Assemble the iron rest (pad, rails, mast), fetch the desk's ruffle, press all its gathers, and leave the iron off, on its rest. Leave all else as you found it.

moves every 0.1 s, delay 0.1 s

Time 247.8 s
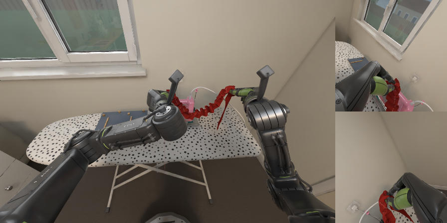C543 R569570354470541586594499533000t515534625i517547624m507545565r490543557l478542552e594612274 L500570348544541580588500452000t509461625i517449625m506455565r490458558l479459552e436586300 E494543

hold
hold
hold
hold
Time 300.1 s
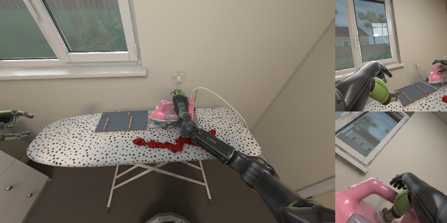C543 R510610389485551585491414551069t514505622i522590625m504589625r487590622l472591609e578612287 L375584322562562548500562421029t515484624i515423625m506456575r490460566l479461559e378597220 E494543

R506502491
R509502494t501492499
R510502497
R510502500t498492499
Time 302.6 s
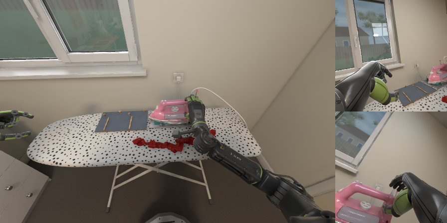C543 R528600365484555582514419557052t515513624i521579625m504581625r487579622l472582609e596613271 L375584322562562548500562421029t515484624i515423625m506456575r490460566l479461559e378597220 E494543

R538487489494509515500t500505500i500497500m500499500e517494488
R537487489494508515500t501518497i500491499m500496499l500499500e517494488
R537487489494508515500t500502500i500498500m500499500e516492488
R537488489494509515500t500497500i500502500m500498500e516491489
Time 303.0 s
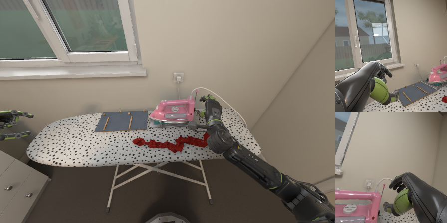C543 R544595360481558579539431561035t516525623i521573625m504578625r487578622l472580609e604610266 L375584322562562548500562421029t515484624i515423625m506456575r490460566l479461559e378597220 E494543

R538487489494509515500
R538487490494509515500
R537488490494508515500
R535489490494508514500e518485489
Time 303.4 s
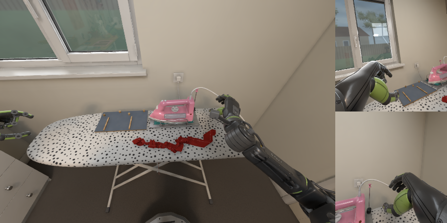C543 R560589356477560576561448560045t515517624i521577625m504577625r487578622l472580609e611605260 L374584322562562548500562421029t515484624i515423625m506456575r490460566l479461559e378597220 E494543

R532489490494507512500
R524491493496506509500
R516494495498504506500
R508498498499502503500
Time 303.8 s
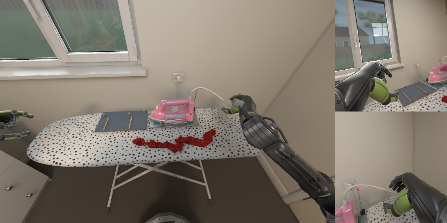C543 R569586353474561575572461557046t515517624i521578625m504577625r487578622l472580609e615601257 L374584322562562548500562421029t515484624i515423625m506456575r490460566l479461559e378597221 E494543

hold
hold
hold
hold
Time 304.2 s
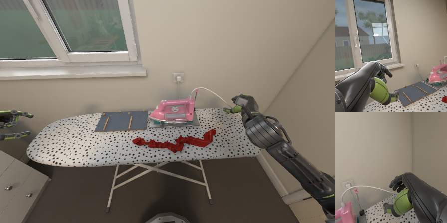C543 R570586353474561575573462557046t515517624i521578625m504577625r487578622l472580609e616600256 L374584322562562548500562421029t515484624i515423625m506456575r490460566l479461559e378597220 E494543

hold
hold
hold
hold
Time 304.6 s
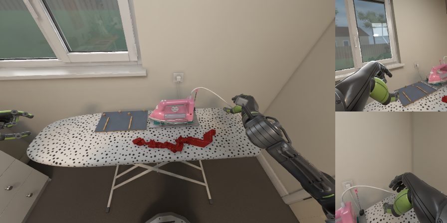C543 R570586353474561575573462557046t515517624i521578625m504577625r487578622l472580609e616600256 L374584322562562548500562421029t515484624i515423625m506456575r490460566l479461559e378597220 E494543

hold
hold
R501499499
done
